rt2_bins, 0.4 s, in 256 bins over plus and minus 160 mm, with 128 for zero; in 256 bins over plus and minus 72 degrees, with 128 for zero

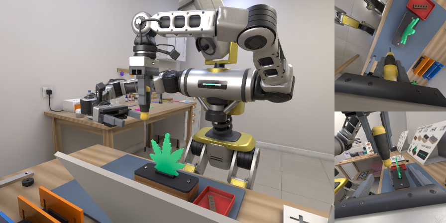R 407 -138 175, -4 99 -11, 100 4 1, 94. L 399 -94 242, 1 1 -100, 96 28 1, 29. Base. Camera 839 275 314, -82 -54 -18, -55 83 3

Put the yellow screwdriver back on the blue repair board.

0 124 150 143 133 129 128 38 128 128 128 128 127 212 211 128 128 128
